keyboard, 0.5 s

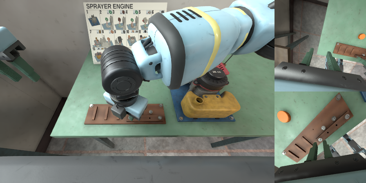R -31 340 141, 0 100 0, 87 0 -49, 19. L -320 210 202, -1 100 0, 100 1 0, 44. Base. Head 0 54. Camera 397, 0 81 58, 100 0 0

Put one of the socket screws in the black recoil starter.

R> d1 f17
